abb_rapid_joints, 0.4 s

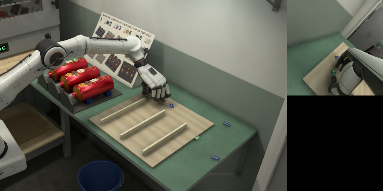R joints -2 55 50 -62 79 62, 849 -92 12, 0 -2 -100, 36 -93 2, 19, tips 24 38 154, 24 95 157, 8 61 105, -14 57 94, -30 56 85. Torso joints 467. Base. Camera -87 -1138 949, 53 65 -55, 80 -60 7
MoveAbsJ [-2.3,54.8,49.9,-61.8,79.2,62.1], vmax, fine, tool0;
g_MoveTo 19.5;
Set_thumb [23.9,37.6,154.5];
Set_index [24.2,95.3,156.6];
Set_middle [8.3,61.4,105.2];
Set_ring [-13.9,56.9,94.1];
Set_little [-30.3,55.6,84.8];
Set_torso [466.6];
Set_base [0.0,0.0,0.0];

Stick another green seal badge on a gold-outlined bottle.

MoveAbsJ [-2.1,54.8,51.2,-61.3,77.1,63.3], vmax, fine, tool0;
g_MoveTo 19.0;
Set_thumb [24.0,38.1,154.9];
Set_index [23.8,95.4,156.5];
Set_middle [8.3,61.4,105.3];
Set_little [-29.6,55.7,84.2];
Set_base [-0.1,0.1,0.0];
